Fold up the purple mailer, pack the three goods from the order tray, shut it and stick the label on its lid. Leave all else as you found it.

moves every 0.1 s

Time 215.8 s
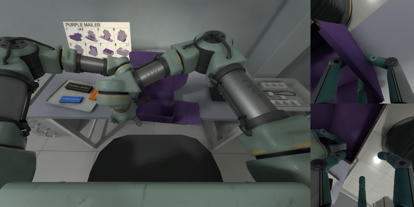C553 R473610315495597525487524404085t500447647i542524647m457525647e540542325 L468629345500600500400500510013t500519645i513493643m493494645e409543318 E500553

R564486496488517516500t500505500i497498500m504498500 L502463499t500523501i520488503m472486501
R564491498486521519500t500503500i499500500m501500500 L501461499t500519501i518489503m475487501
R564494498485523520500t500504499i490494498m511494498 L501460500t500509501i513492502m485493501
R564494498485524521500i499499500m501499500 L502462499499502500500
R565496498485524520500t500508499i492495499m508495499 L515472497500512500500
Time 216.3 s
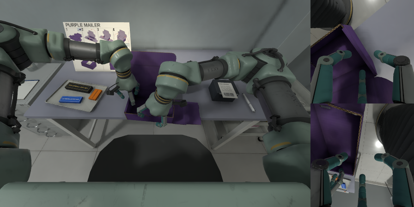C553 R499605313473596511456497410070t500453646i535520646m465521646e583554322 L467613345500600500401500511063t500540646i534481646m465480646e407533316 E500553

R565498498486523520500t500502500i504502500m496502500 L529484496500524500500i501499500m500499500
R565504500486522519500i503502500m497502500 L540494496500533501500
R565509501487520518500 L542500497500534501500
R565515503489519516500 L535514497500529500500
R563518503490517515500 L526531497500522500500
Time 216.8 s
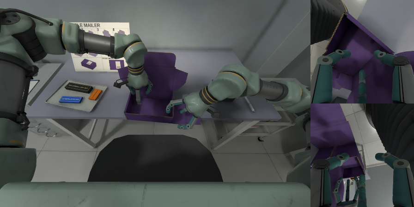C553 R526607314449586504435465432073t500455646i538522646m462522646e622569293 L481610345500600500413500550064t500540647i535480646m465480646e419530320 E500553

R562520503490516514500 L513546498
R561521504490516514500e540490426 L505552499500505500500
R561521504490516514500 L499547499500501499500
R558520504491516513500 L499537499
R541514502494511509500 L499522499
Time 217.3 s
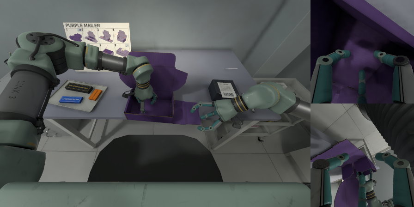C553 R550616316434575506432444453074t500455646i539522646m461522646e640566262 L485628344500600500420500559064t500540647i535480646m465480646e423544324 E500553

hold
Li499500501m499500501
hold
hold
hold
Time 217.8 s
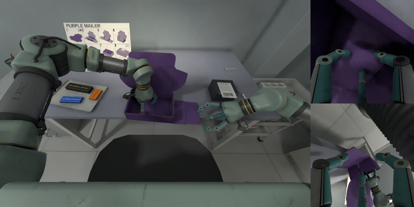C553 R557619317431572508432438460074t500455646i539522646m461522646e641564258 L485631345500600500419500559064t500540646i536481646m466480646e423545325 E500553

hold
R498499499 Li498499502m498500502
R497499499
Lt500499500
hold
Li497498501m497499501
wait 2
